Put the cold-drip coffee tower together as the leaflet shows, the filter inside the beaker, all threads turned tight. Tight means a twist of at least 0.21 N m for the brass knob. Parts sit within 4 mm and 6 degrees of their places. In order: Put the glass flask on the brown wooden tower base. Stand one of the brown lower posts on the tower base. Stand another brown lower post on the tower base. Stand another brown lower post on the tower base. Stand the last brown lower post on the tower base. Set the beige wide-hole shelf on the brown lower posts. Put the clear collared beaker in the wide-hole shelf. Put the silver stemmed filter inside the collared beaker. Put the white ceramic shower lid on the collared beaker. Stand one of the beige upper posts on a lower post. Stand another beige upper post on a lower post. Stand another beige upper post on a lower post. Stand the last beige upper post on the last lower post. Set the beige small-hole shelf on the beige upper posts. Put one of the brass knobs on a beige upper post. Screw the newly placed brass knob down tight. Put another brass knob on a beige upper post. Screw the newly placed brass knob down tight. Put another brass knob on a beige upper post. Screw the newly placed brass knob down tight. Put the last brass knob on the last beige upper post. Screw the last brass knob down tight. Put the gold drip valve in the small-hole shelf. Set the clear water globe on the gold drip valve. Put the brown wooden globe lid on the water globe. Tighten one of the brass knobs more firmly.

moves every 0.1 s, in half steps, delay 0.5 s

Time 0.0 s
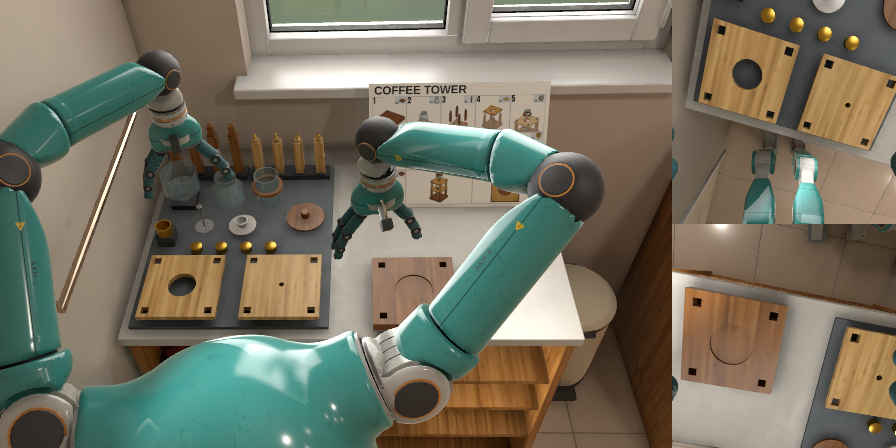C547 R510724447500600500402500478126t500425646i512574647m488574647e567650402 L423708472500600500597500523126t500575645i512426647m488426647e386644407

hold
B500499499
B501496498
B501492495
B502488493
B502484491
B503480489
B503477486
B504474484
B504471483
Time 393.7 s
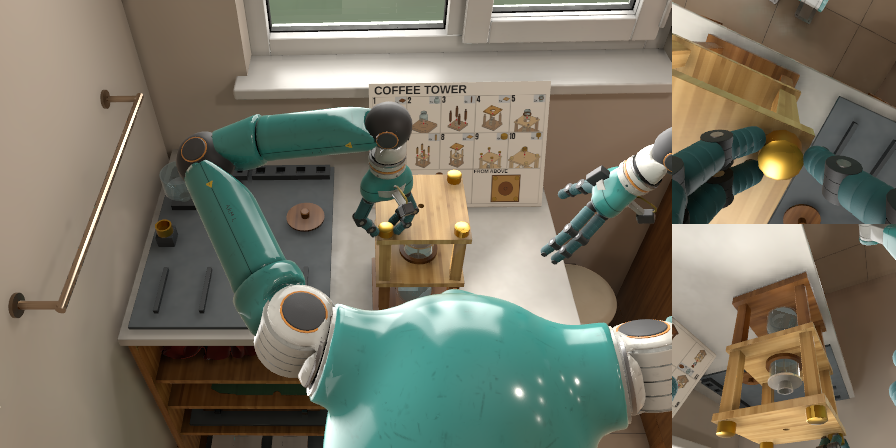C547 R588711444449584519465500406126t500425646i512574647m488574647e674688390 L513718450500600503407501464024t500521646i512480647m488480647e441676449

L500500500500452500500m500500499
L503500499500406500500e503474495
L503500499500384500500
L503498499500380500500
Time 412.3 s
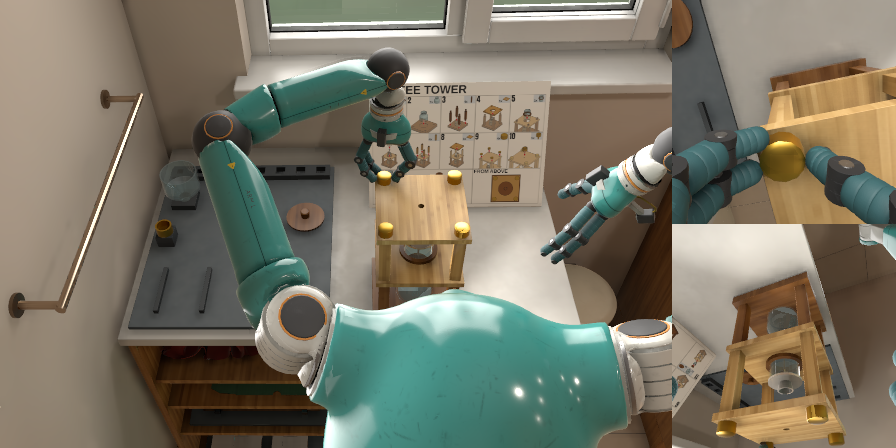C547 R588711444449584519465500406126t500425646i512574647m488574647e674688390 L514718484500600500596500473023t500521645i512483647m488480646e449666450

L501500498500528500500t500480491
L500500500500530500500t500479490i500517493m500518493
L498500499500528500500t500476488i500520492m500521492
L498500499500522500500t500473486i500522490m500523490
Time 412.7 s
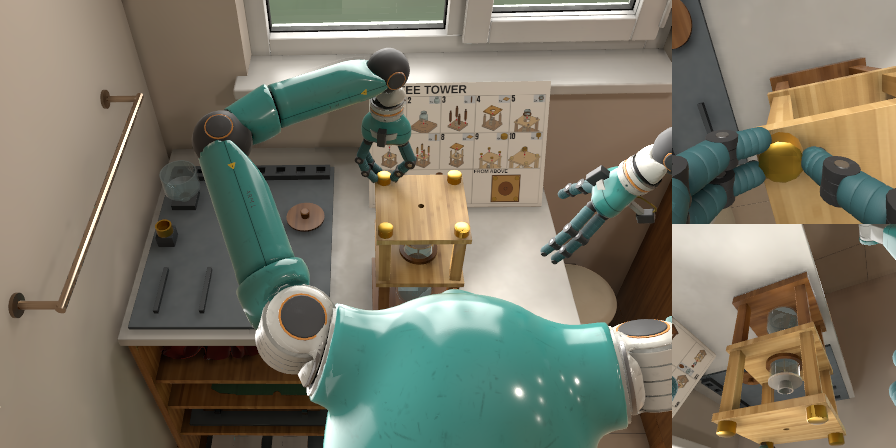C547 R588711444449584519465500406126t500425646i512574647m488574647e674688390 L514718484500600500596500472018t500519644i512484646m488482646e449666450

L500500500500518500500t500471484i500523489m500524489
L501500498498514499500
L499500497498510499500
hold
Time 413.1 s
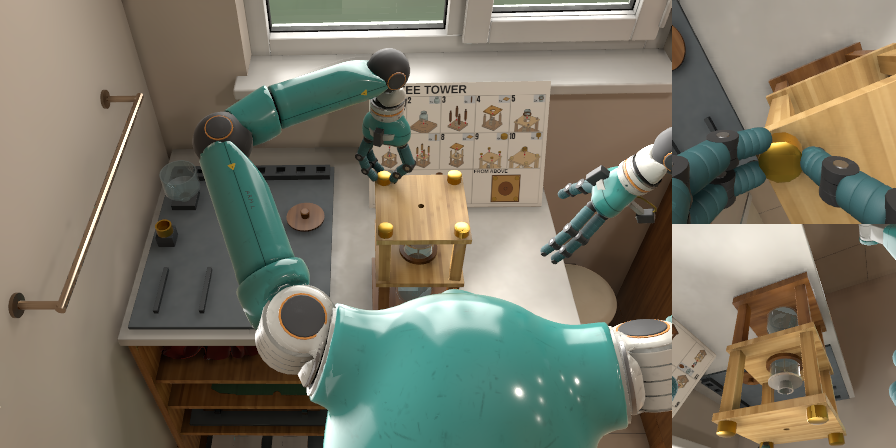C547 R588711444449584519465500406126t500425646i512574647m488574647e674688390 L515718484499600500588501453017t500518644i512485646m488482646e449667450

hold
Lt500478490i500516494m500519493
L498498499t500492497i500506498m500507498
Lt500501500i500499500m500499500
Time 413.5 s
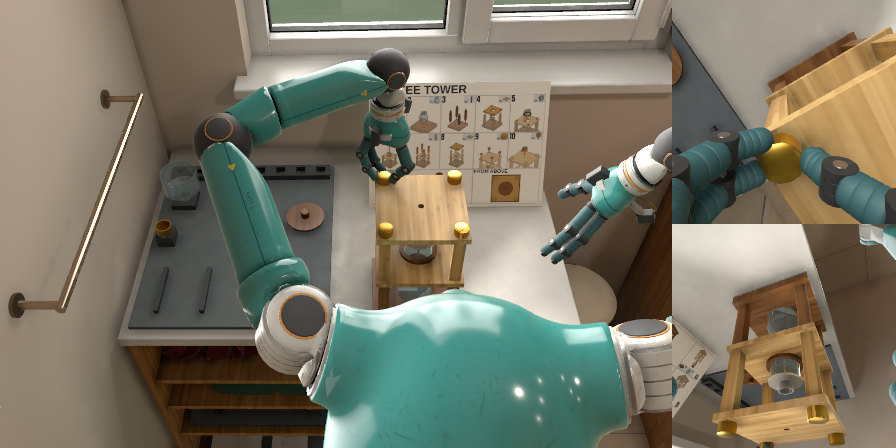C547 R588711444449584519465500406126t500425646i512574647m488574647e674688390 L515718484500600500582500443016t500518644i512486645m488483646e449668450

Lt500502500i500498500m500498500
Lt500503500i500497500m500497500
Lt500503500i500496500m500497500
Lt500506500i500492500m500495500
Li500491500m500496500
Lt500503501i500494501
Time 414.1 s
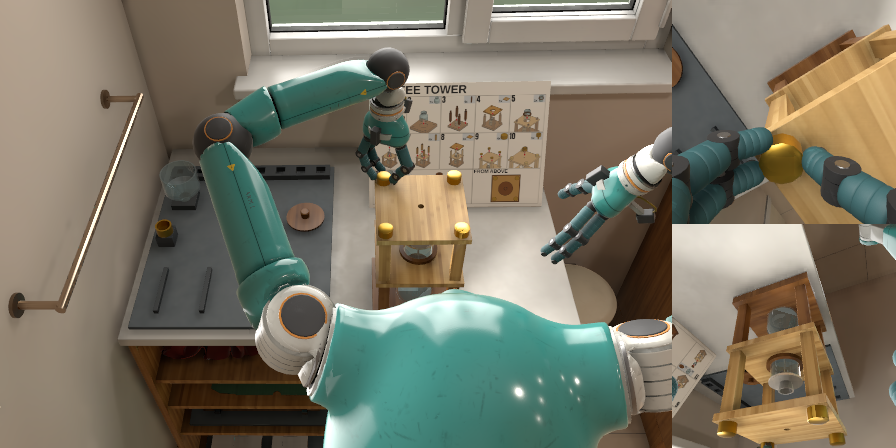C547 R588711444449584519465500406126t500425646i512574647m488574647e674688390 L514718484500600500581500442020t500520645i512485646m488480646e449668450

hold
hold
hold
hold
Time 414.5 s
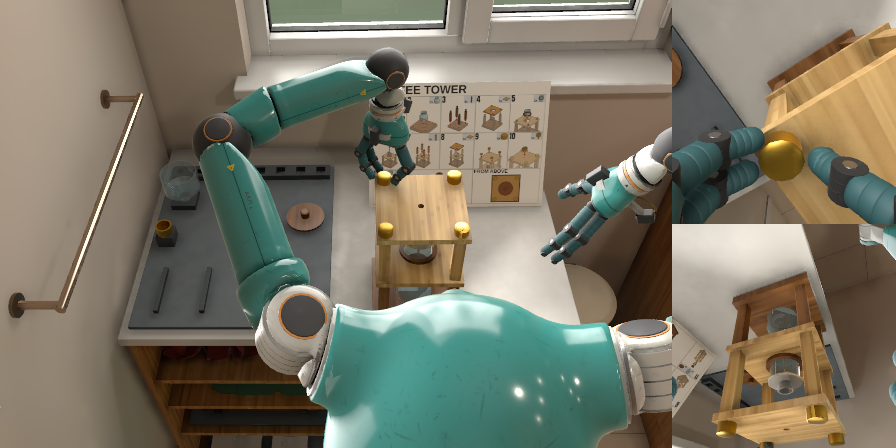C547 R588711444449584519465500406126t500425646i512574647m488574647e674688390 L514718484500600500581500442030t500525645i512479646m488476646e449668450

L500478500
L497458501502496501500
L483460506503484499500e492474486
L462474510502472501500t500504500i500496500m500496500
L440488516503468502500t500511500i500490500m500489500
L423504520503468502500m500490500
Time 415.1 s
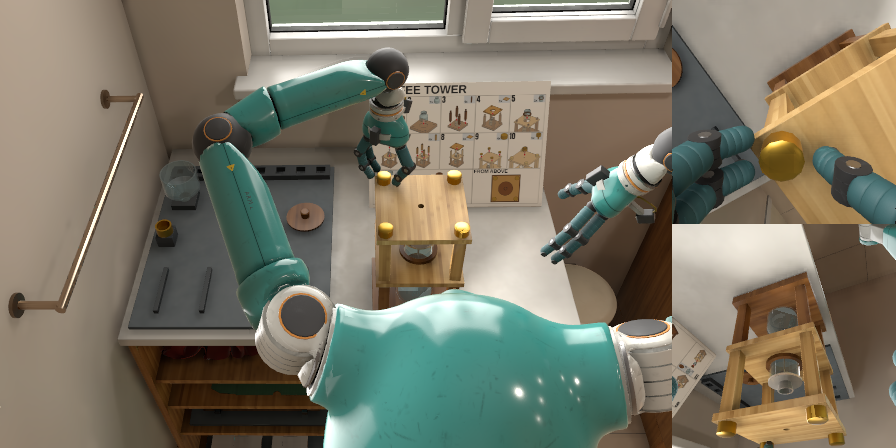C547 R588711444449584519465500406126t500425646i512574647m488574647e674688390 L514718484500600500581500442035t500526646i512474647m488475646e449668450

L409516525503468502500
L400524527503466502500
L398532528505466503500
L400538527505468503500
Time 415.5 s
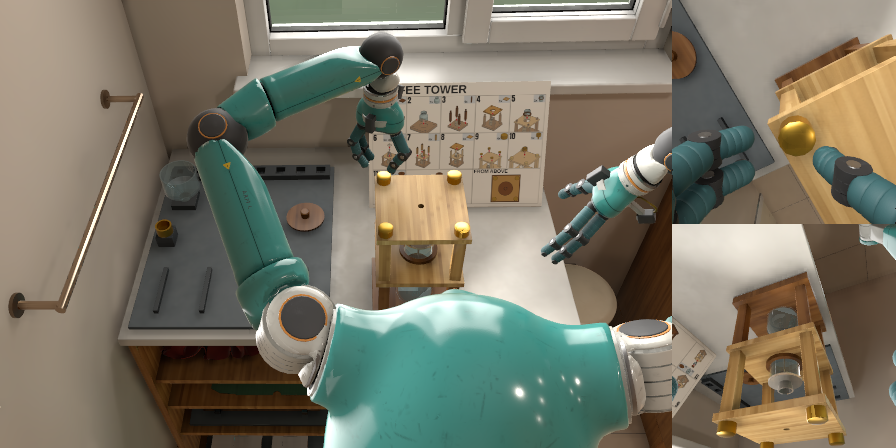C547 R589711444449584519465500406126t500425646i512574647m488574647e674688390 L510710485500600501587501451036t500527646i512474647m488474646e447664448

L402542528505468503500
L403546527506466501500e458514468
L403550527506466501500e463512469
L404552525505466503500
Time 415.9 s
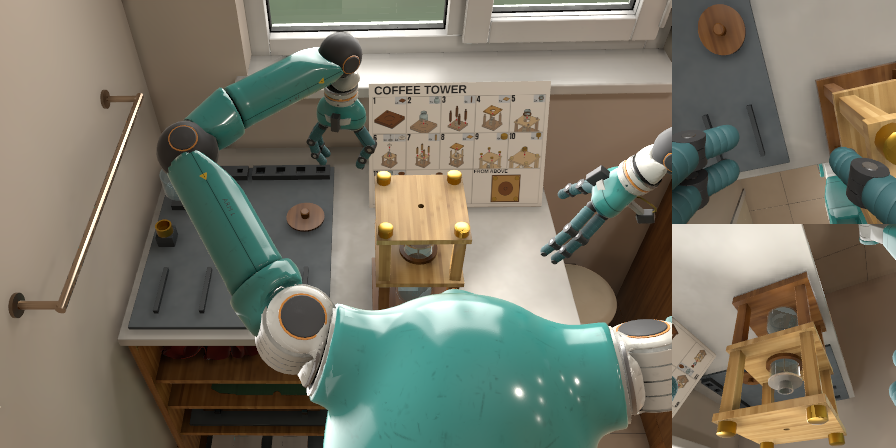C547 R588711444449584519465500406126t500425646i512574647m488574647e674688390 L491713490498600503597503474055t500537646i512465647m488465646e435666442

L407554524505464503500
L408554522506464501500
L405554519508464502500
L405554516508464502500
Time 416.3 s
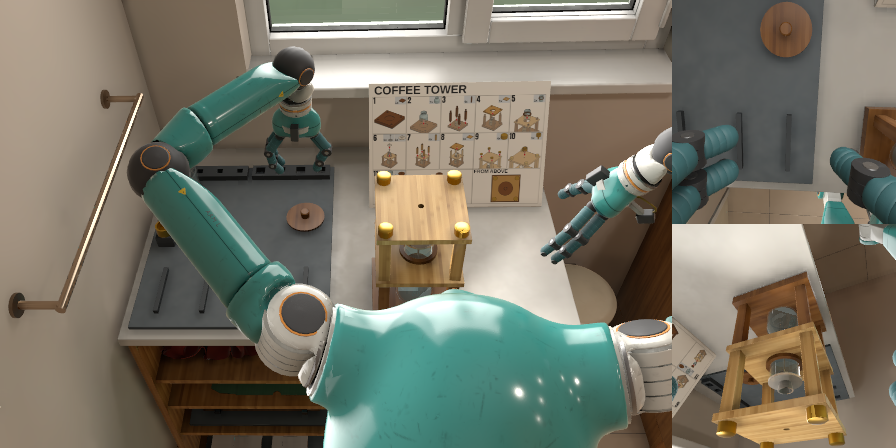C547 R588711444449584519465500406126t500425646i512574647m488574647e674688390 L469722495495600506600505499056t500537646i512464647m488464646e425670435

L405552516508464502500
L400550516508464502500
L401548514508466502500
L400546513508466502500
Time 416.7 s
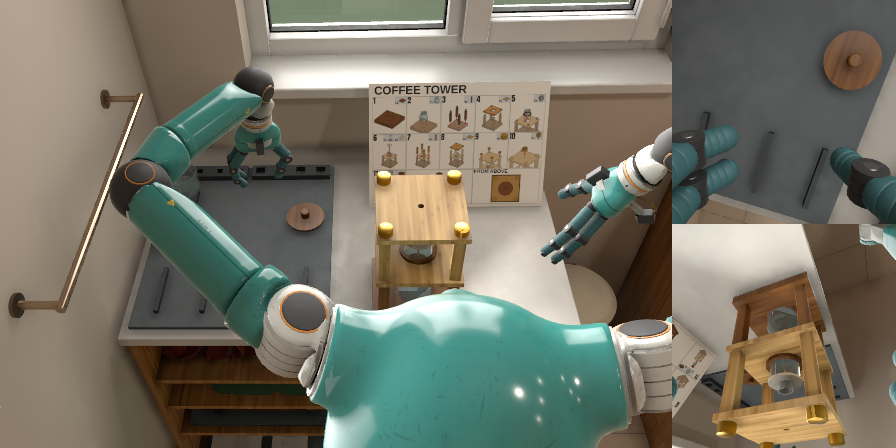C547 R588711444449584519465500406126t500425646i512574647m488574647e674688390 L448734500491599508596506526056t500537646i512464647m488464646e418674430

L401546511506466501500e497512498
L403546510506466501500e500516504
L408546511508466502500
L415546510508468502500
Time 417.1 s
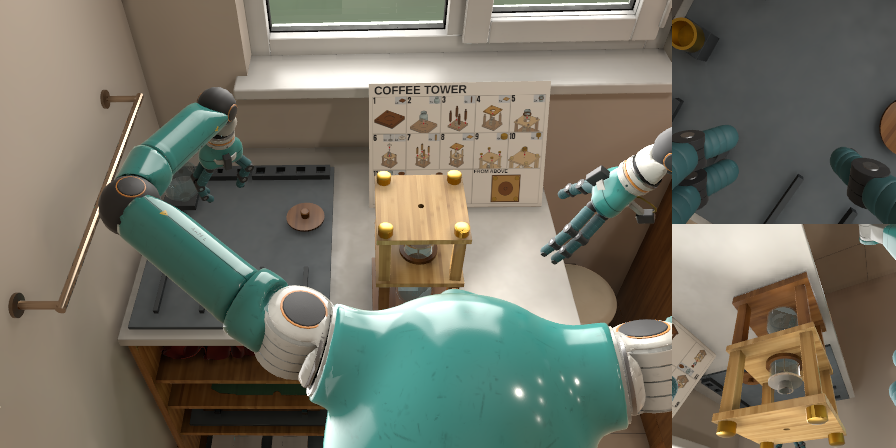C547 R588711444449584519465500406126t500425646i512574647m488574647e674688390 L427745503487599510586506551056t500537646i512464647m488464646e414679426

L435542508508472502500
L460536504506478501500
L482520503503488502500
L495506501502496501500
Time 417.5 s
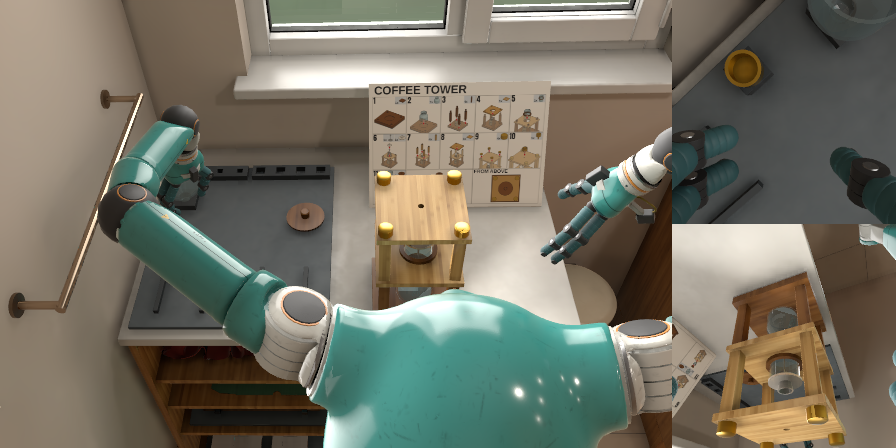C547 R588711444449584519465500406126t500425646i512574647m488574647e674688390 L405755505483598511569504572056t500537646i512464647m488464646e413683426

hold
hold
L500518500
L499536502t500496500i500504500m500504500
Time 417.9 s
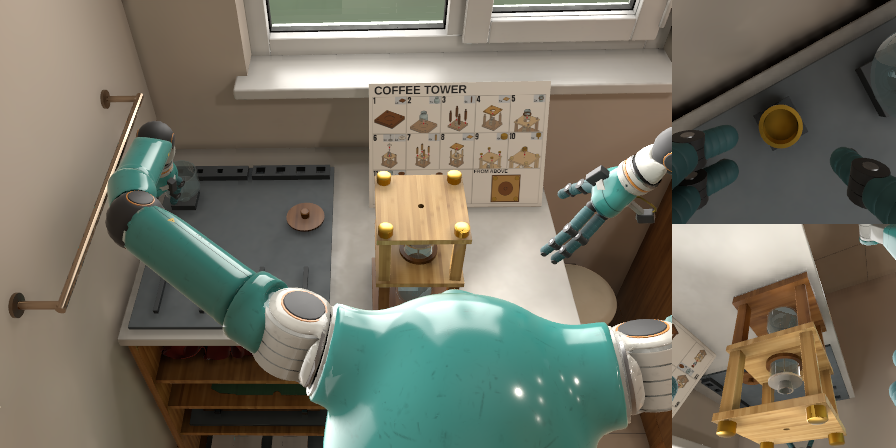C547 R588711444449584519465500406126t500425646i512574647m488574647e674688390 L390764507480597512553500585056t500537646i512464647m488464646e414689428

L498546503t500497500i500502500m500502500
L495544504t500493499i500506499m500505499
L495540504t500498500i500501500m500501500
L495532504t500494499i500505499m500505499
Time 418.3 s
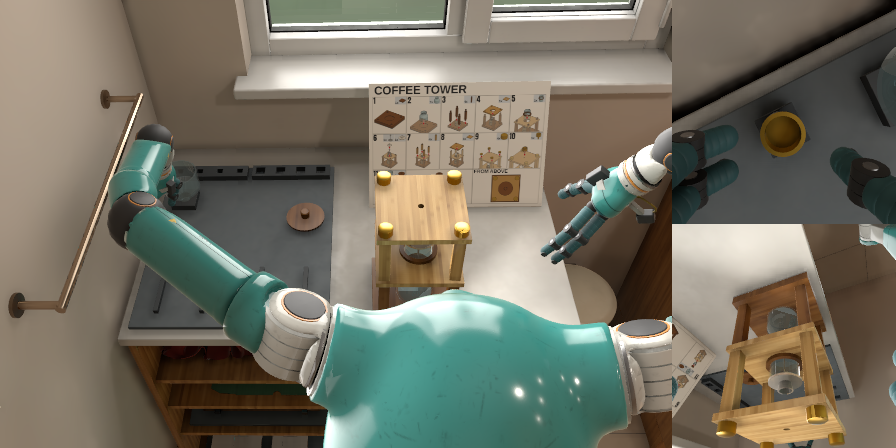C547 R588711444449584519465500406126t500425646i512574647m488574647e674688390 L389765507479597513551500586056t500537646i512464647m488464646e414689429

L496520502t500500501i500501500m500501500
Lt500501500
Lm500499501
Lt500496500i500503501m500503501
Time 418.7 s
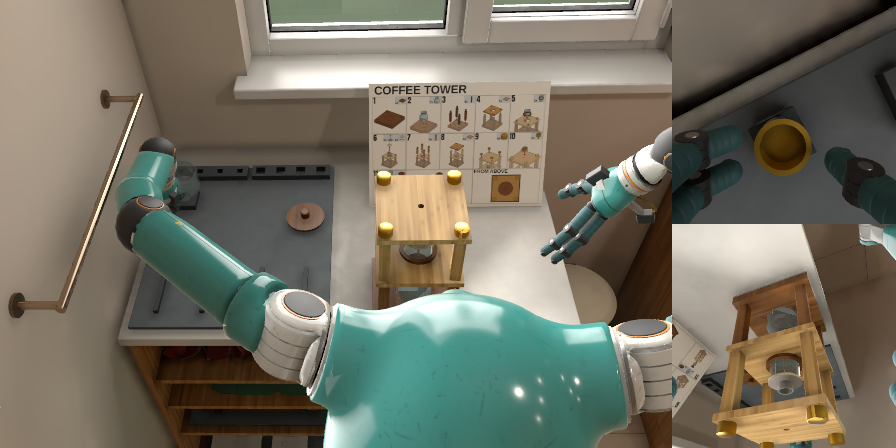C547 R588711444449584519465500406126t500425646i512574647m488574647e674688390 L389775507479597512551500586047t500532645i512468646m488468646e416694431

Li500504500m500504500
Li500505500m500505500
Lt500495500i500505500m500505500
Lt500495500i500505500m500505500
Lt500495500i500505500m500505500
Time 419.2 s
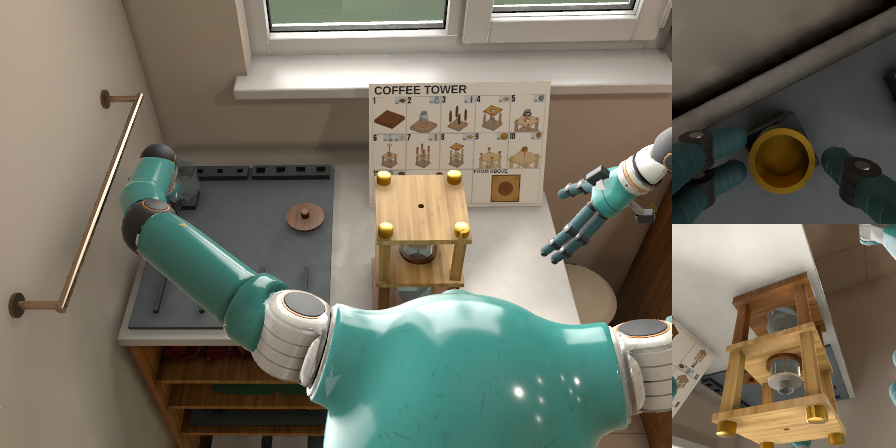C547 R588711444449584519465500406126t500425646i512574647m488574647e674688390 L388778508479597513551500586045t500532645i512470646m488469646e417697432

Lt500501500i500500499m500505500
Lt500495498i500503499m500503499
Lt500490497i500507498m500506498
Lt500485495i500510498m500508497
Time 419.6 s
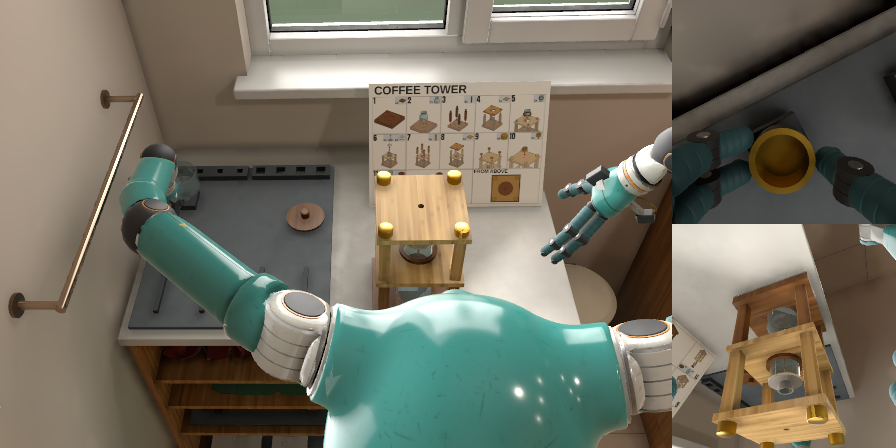C547 R588711444449584519465500406126t500425646i512574647m488574647e674688390 L388778508479597513551500586036t500527645i512474646m488474646e417697432

Lt500488497i500508498
Li500509498
hold
hold
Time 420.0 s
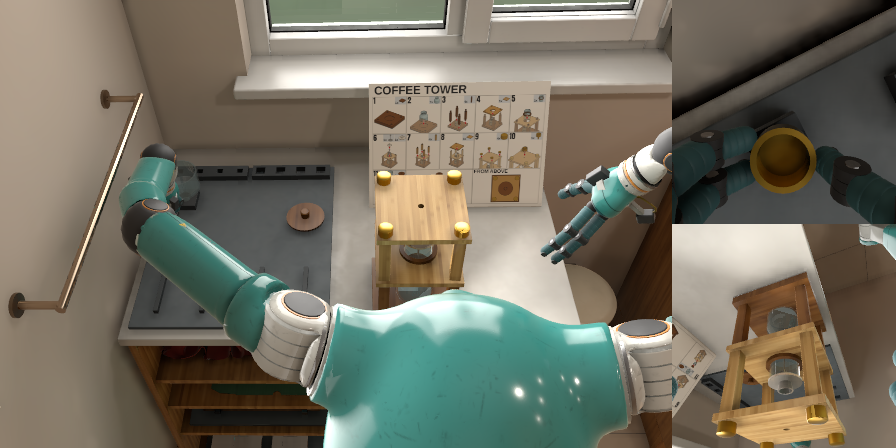C547 R588711444449584519465500406126t500425646i512574647m488574647e674688390 L388778508479597513551500586032t500525645i512476646m488477647e417697432

L500480500
L501460498
L503448499500502500500
L510448499498508499500
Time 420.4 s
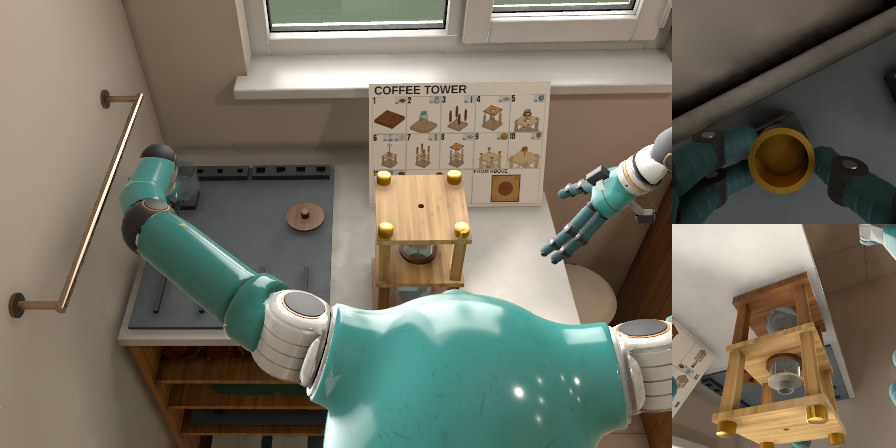C547 R588711444449584519465500406126t500425646i512574647m488574647e674688390 L388778508479597513551500586030t500524645i512476646m488477646e417697432

L528448496497516501500t500487495i500510497m500509497
L548448493497522501500
L569448489497524501500
L584448487497526501500t500487496
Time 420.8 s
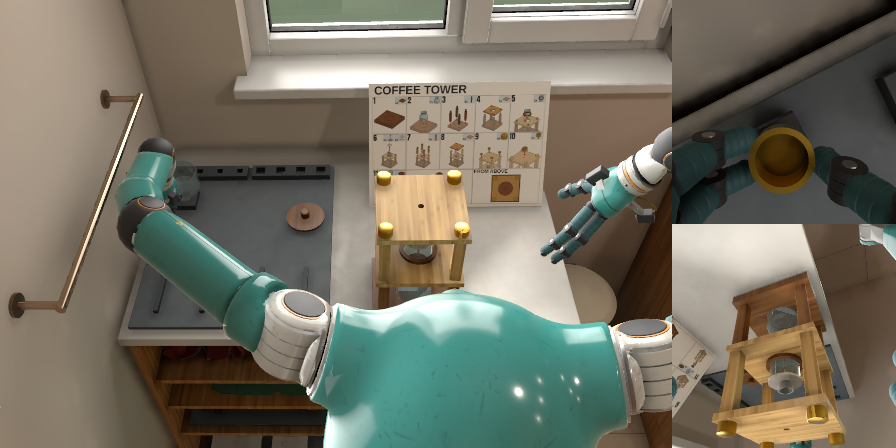C547 R588711444449584519465500406126t500425646i512574647m488574647e674688390 L388773508479597513551500586030t500524645i512476646m488477646e416695431

L592448485498524499500
L593450483498522499500
L593452483498522499500e502468492
L593454480498522499500
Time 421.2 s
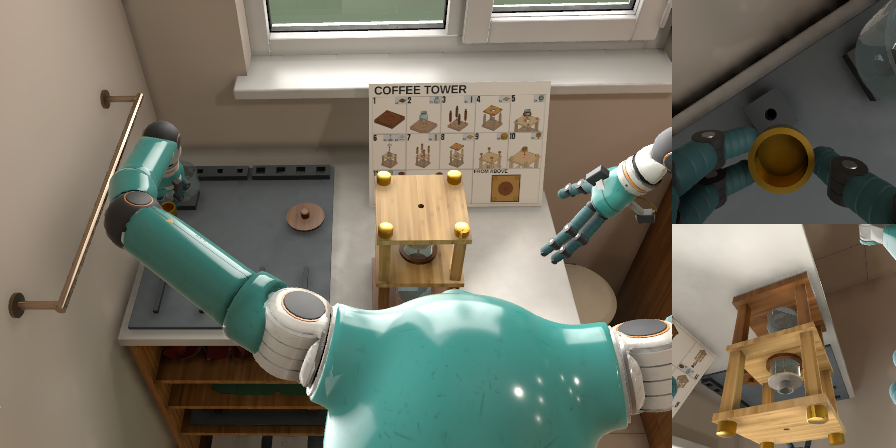C547 R588711444449584519465500406126t500425646i512574647m488574647e674688390 L396762507480597514562501579030t500524645i512476646m488477646e414688427

L596452480498524499500
L594454479497524498500
L592452478498522499500
L591450475498522499500
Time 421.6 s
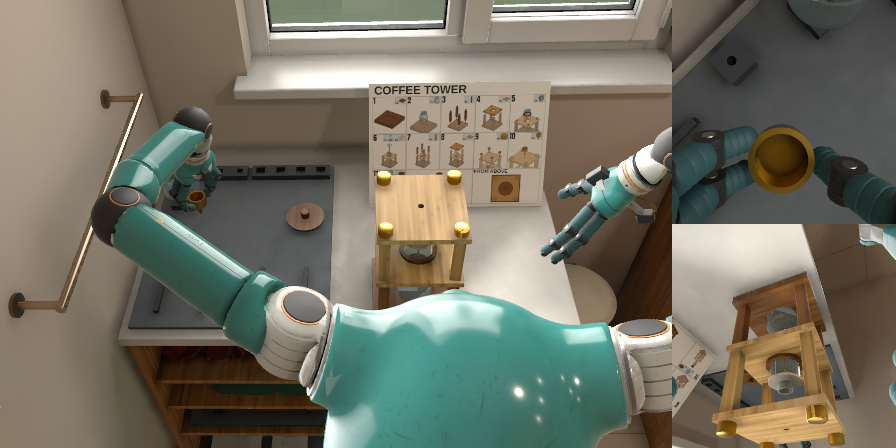C547 R588711444449584519465500406126t500425646i512574647m488574647e674688390 L416751504483597516575502566030t500524645i512476646m488477646e412681423

L591450472499524497500
L589450471499524497500
L587448470498522499500
L588448468498524499500
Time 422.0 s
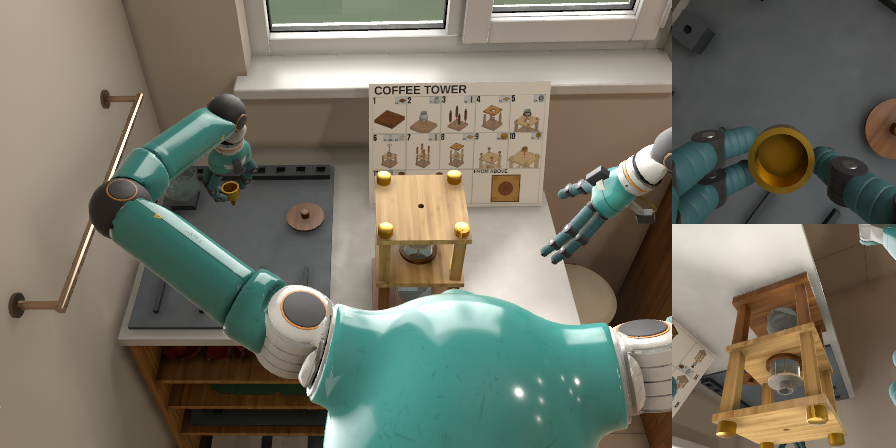C547 R588711444449584519465500406126t500425646i512574647m488574647e674688390 L437741500487597518585502552030t500524645i512476646m488477646e413676422

L587450467500524500500e524476519
L588450466501524498500e528470519
L588452466501524498500
L589452464501524498500
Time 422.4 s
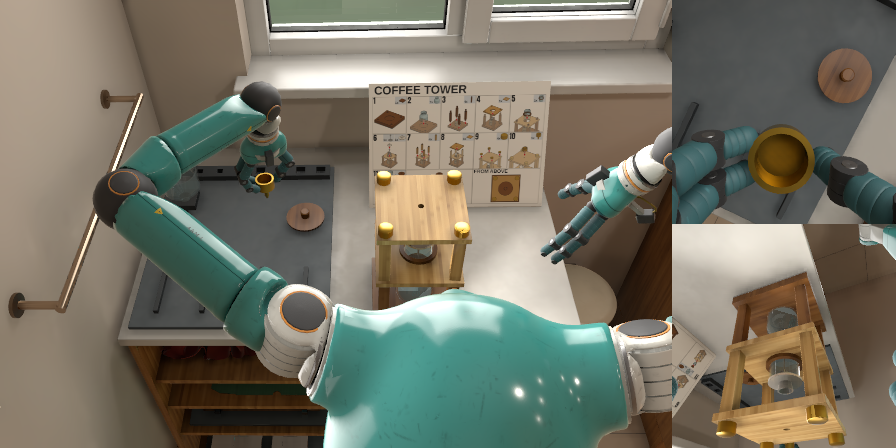C547 R588711444449584519465500406126t500425646i512574647m488574647e674688390 L456730494491598520593502537030t500524645i512476646m488477646e415672424

L589456464498524499500
L591460463500524500500
L591466463500522500500
L595470461501522498500
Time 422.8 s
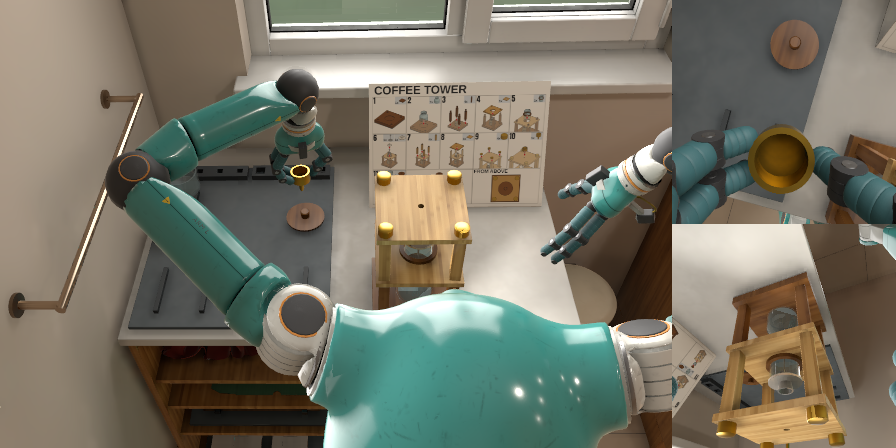C547 R588711444449584519465500406126t500425646i512574647m488574647e674688390 L476719488495598521598501519030t500524645i512476646m488477646e420667428

L595476461501522498500e559476530
L595484461501522498500e563476528
L594494463503522499500e565480527
L589502464503520499500
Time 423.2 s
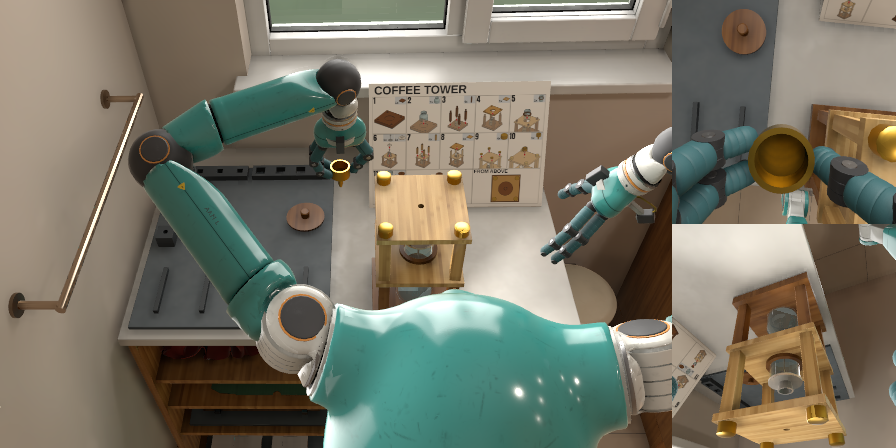C547 R588711444449584519465500406126t500425646i512574647m488574647e674688390 L496709480499597523600501501030t500524645i512476646m488477646e428663435

L568508471501516498500
L547508479501512498500
L523506488
hold
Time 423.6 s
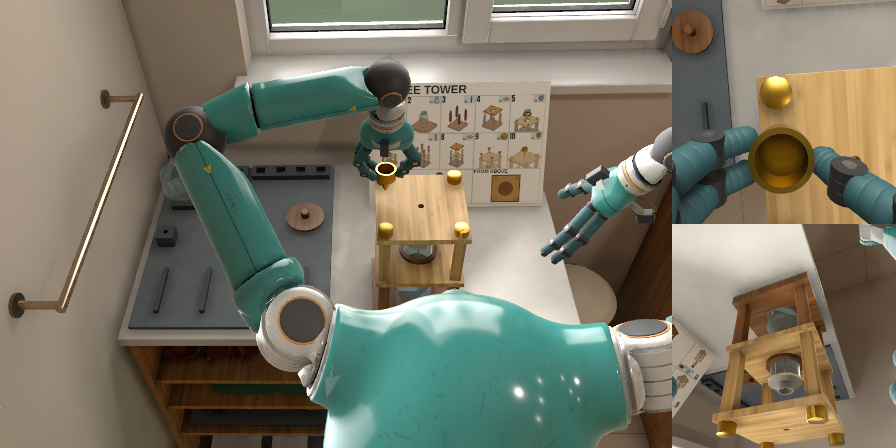C547 R588711444449584519465500406126t500425646i512574647m488574647e674688390 L517705472503597523599500485030t500524645i512476646m488477646e441658442

hold
hold
L500510500502502501500
L500520500502504501500
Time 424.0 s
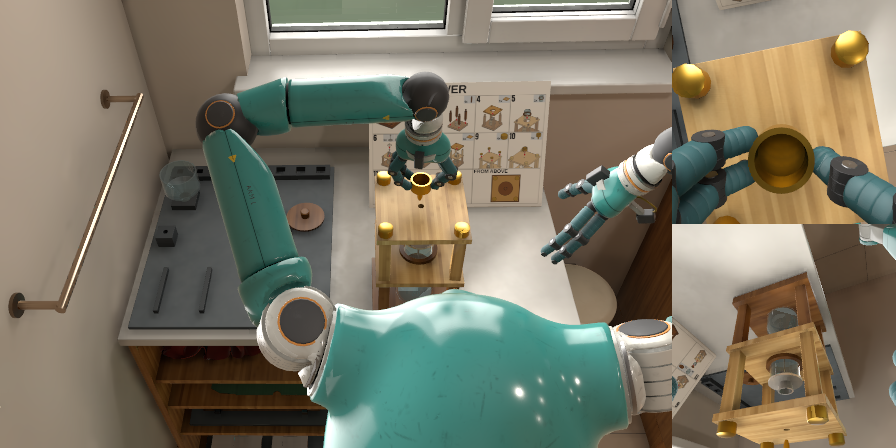C547 R588711444449584519465500406126t500425646i512574647m488574647e674688390 L531707466506597524597500474030t500524645i512476646m488477646e453656446

L498522499502502501500
L497518501
L500510500
hold
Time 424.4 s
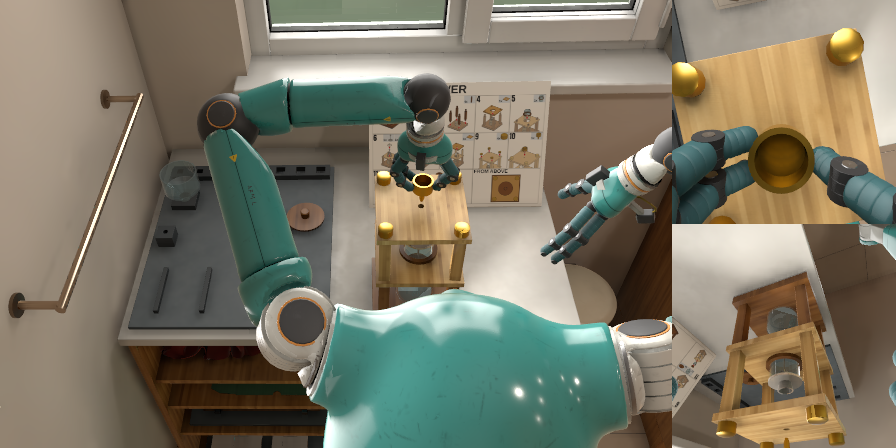C547 R588711444449584519465500406126t500425646i512574647m488574647e674688390 L531707466506597524597500474030t500524645i512476646m488477646e453656447

hold
hold
L500508500
L500516500
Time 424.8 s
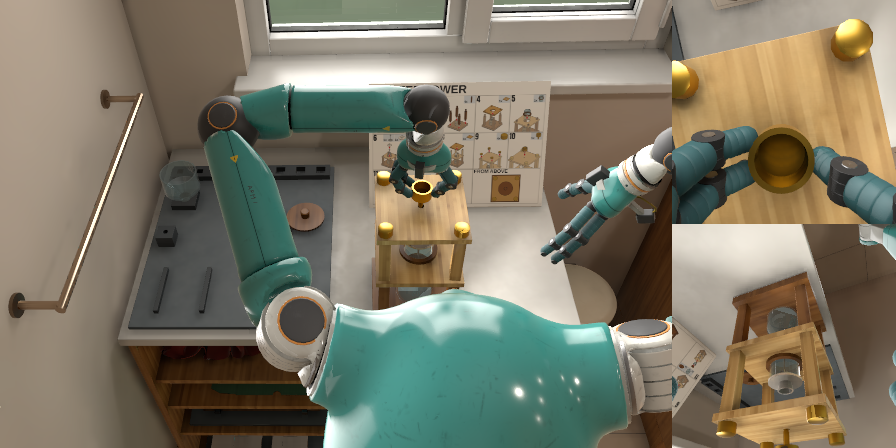C547 R588711444449584519465500406126t500425646i512574647m488574647e674688390 L531711466506597525596501473030t500524645i512476646m488477646e453658448

L500520500
L500520500
L500518500
L500516500
L499510502
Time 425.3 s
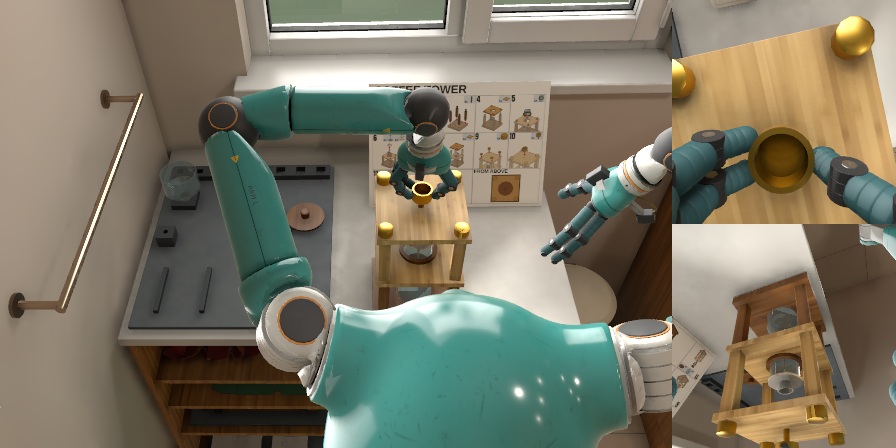C547 R588711444449584519465500406126t500425646i512574647m488574647e674688390 L531713466506597525596501473030t500524645i512476646m488477646e453658448

hold
hold
Lt500494498i500505499m500505499
L500500500t500499500i500501500m500500501
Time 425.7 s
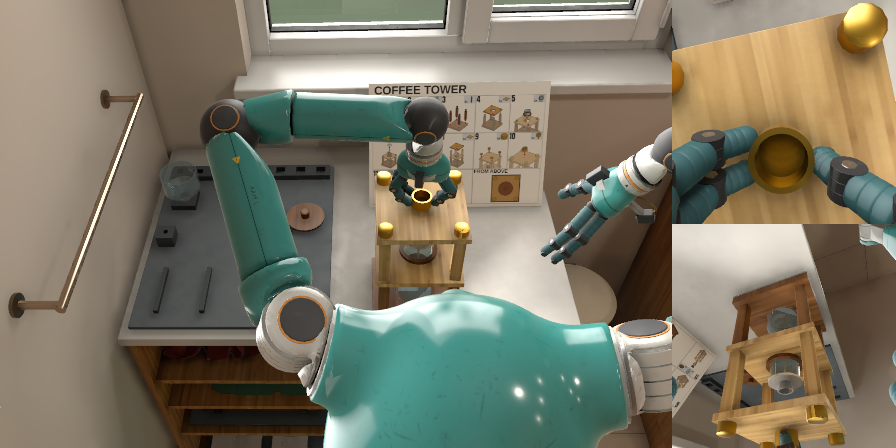C547 R588711444449584519465500406126t500425646i512574647m488574647e674688390 L531717466506597525596501473030t500524645i512476646m488477646e453660449

Lt500501500i500498500m500498500
Lt500502500i500497500m500497500
Lt500504500i500496500m500496500
Lt500506500i500495500m500495500
hold
Li500497500m500496500
L500496500m500498500
L499480495t500501500
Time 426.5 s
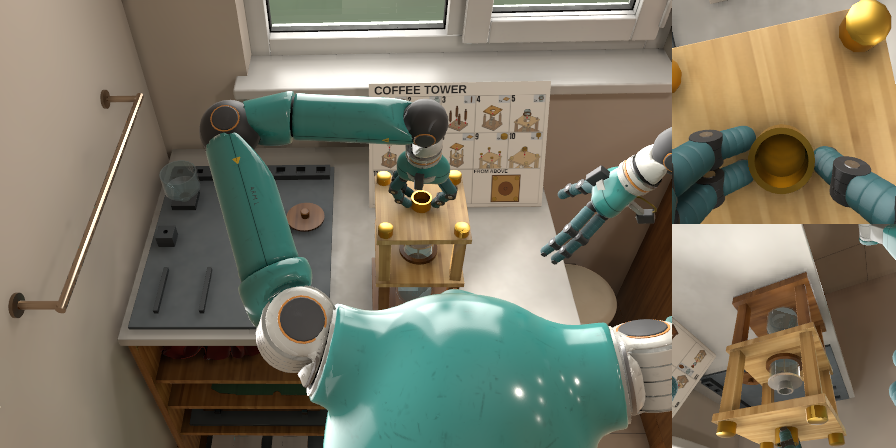C547 R588711444449584519465500406126t500425646i512574647m488574647e674688390 L531717466506597525596501473034t500526645i512474647m488475646e453661449

L495464492
L481462501503492499500
L465470512507484500500t500504500i500496500m500496500
L448478525507482500500t500513500i500487500m500487500
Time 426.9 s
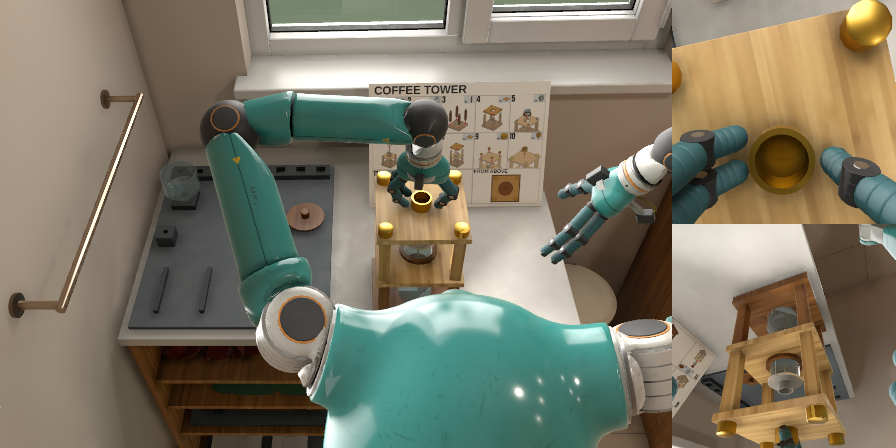C547 R588711444449584519465500406126t500425646i512574647m488574647e674688390 L531718466506597525596501473044t500531645i512470647m488470647e453661449

L435484536507482500500t500520500i500480500m500480500e449496472
L421490544507482500500t500525500i500474500m500474500e439504469
L412496550507484500500t500524500i500476500m500476500e436512467
L410504554506484501500t500517500e439518469
